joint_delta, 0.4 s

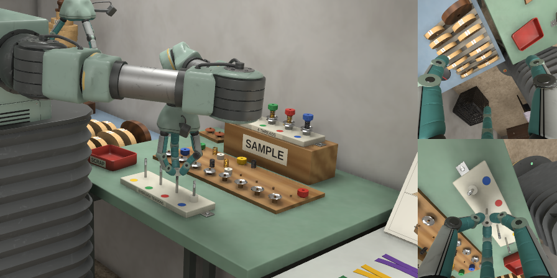R joints 86 59 -88 137 -128 111 102, 344 -251 76, 0 0 -100, -50 87 0, 13, tips 0 -14 146, 11 7 145, -15 8 146. L joints 121 51 -95 120 -104 119 -60, 382 231 261, 0 0 -100, 0 -100 0, 142, tips 0 82 147, 71 -41 147, -71 -41 147. Torso joints 301. Base. Camera -494 -1268 559, 64 70 -30, 75 -66 4

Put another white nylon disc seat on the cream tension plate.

R505455464476475540502487t500514493i482492489m520488487 B500500500
